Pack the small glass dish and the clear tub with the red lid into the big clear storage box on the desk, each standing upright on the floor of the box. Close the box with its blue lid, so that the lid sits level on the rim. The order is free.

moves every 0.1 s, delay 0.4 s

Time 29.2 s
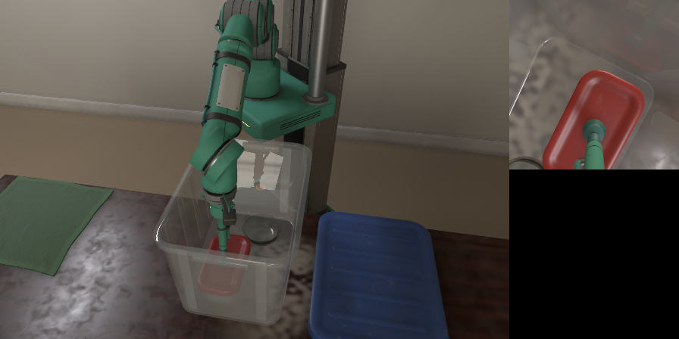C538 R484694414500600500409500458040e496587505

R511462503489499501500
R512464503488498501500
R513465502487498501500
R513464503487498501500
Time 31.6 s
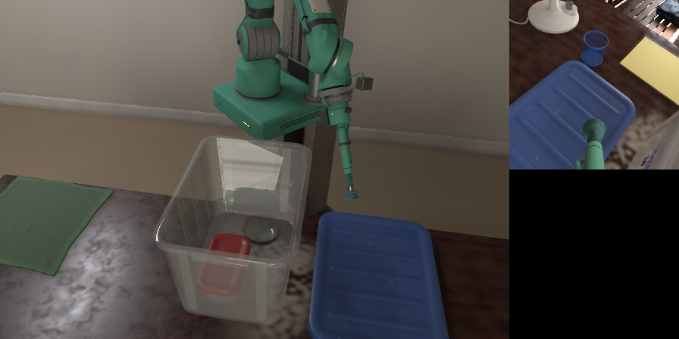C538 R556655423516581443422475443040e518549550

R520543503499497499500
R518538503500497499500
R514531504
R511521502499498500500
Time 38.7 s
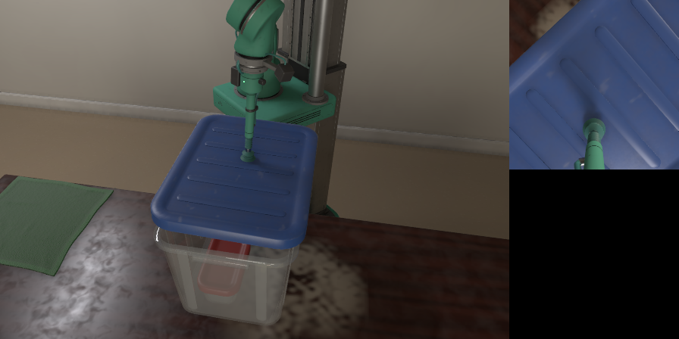C538 R498637438495600497432494427000e505549536

R499517499500499500500
R498513498
R496508497
R494503497
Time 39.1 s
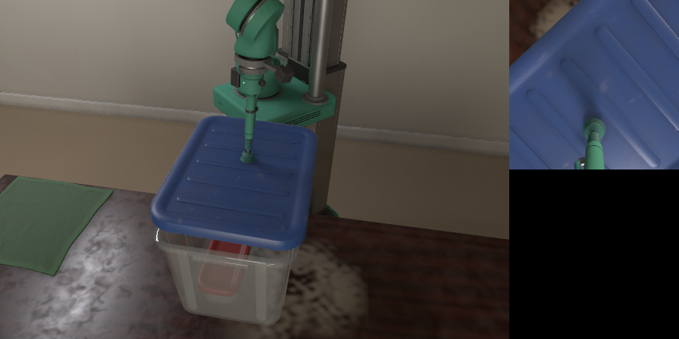C538 R498638438495600497432494427000e505549535

R493501496
R494501497
R494503497
R495505497501499500500
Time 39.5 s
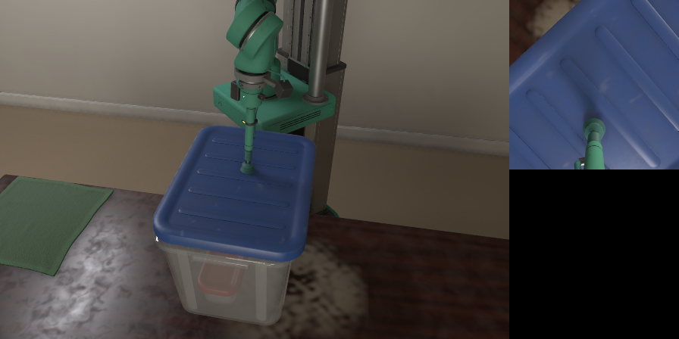C538 R498644437495600497432494427000e505550534

R496509498501500498500
R497512499501500497500
R497514499500500498500
R498516500500500499500
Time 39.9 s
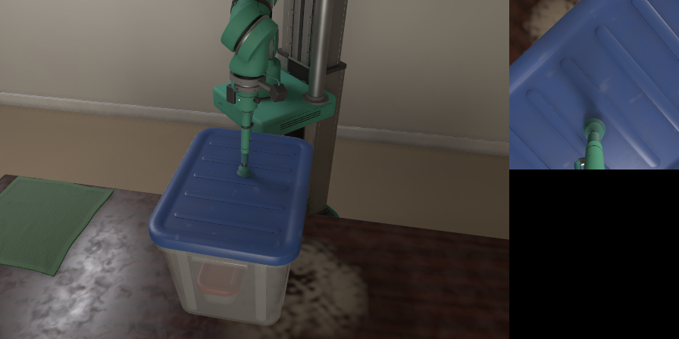C538 R496645436495600497432495427000e504551533

R498517500
R498518500
hold
hold
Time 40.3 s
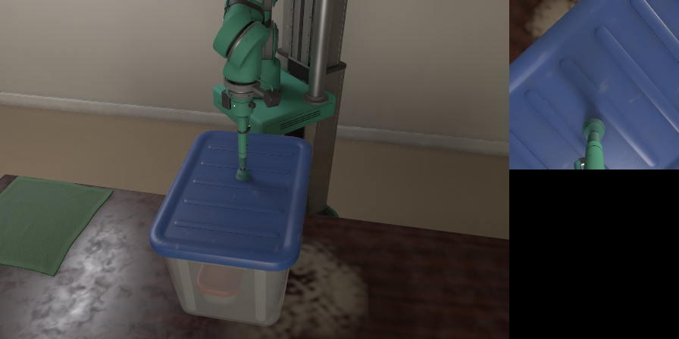C538 R495648436499600498432498427000e502553531

R498516500
hold
R498516500502500499530
hold
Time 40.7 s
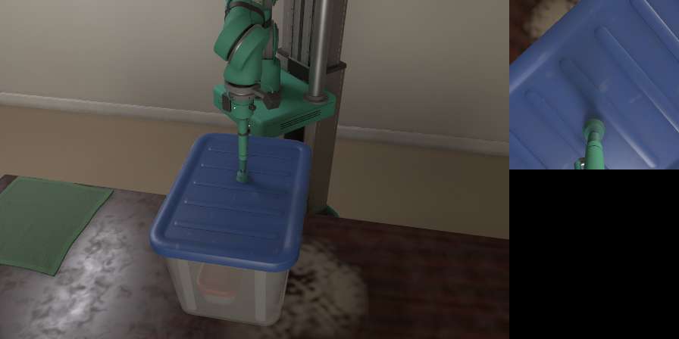C538 R495649436499600497432497427000e502553531

hold
hold
hold
hold
R499502502
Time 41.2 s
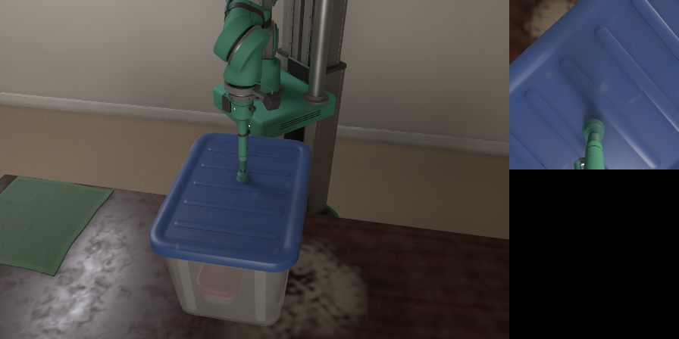C538 R495650436499600498432498427000e502553531

R499492502
R499481502500500500500
R499471503495500500500
R500465505490500500500
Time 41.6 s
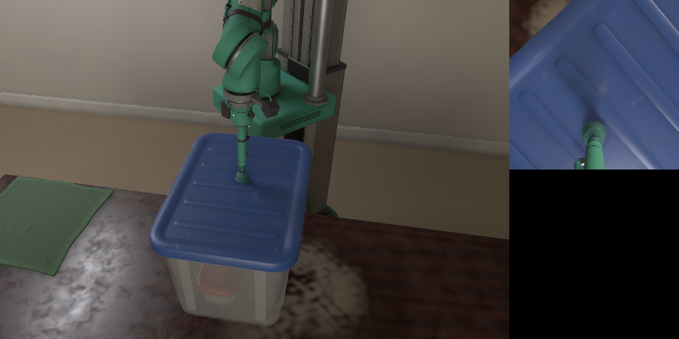C538 R495653435499600498432498427040e502554530

R501465509486500501500
R501471512484500501500
R501474515483500501500
R501476517483500501500
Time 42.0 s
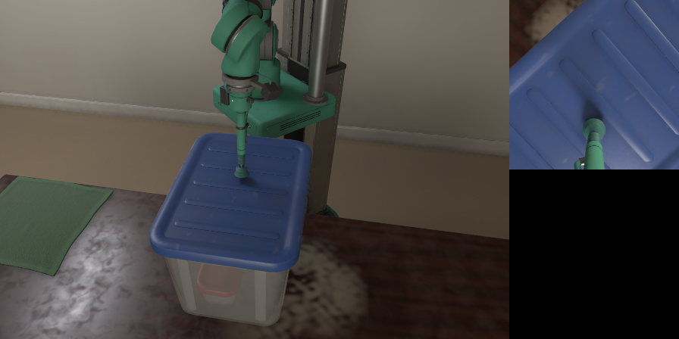C538 R495643436499600493432495427040e502551534

R501478519484500501500
R501480521485500501500
R500481519487500500500
R500484516490500500500
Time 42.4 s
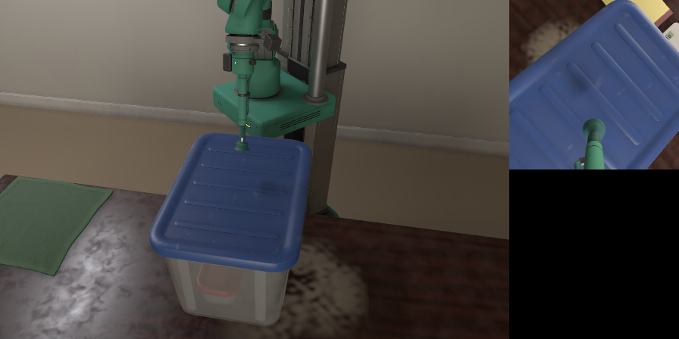C538 R495631441497595469432476431040e504539556

R500491510495500500500
hold
hold
hold
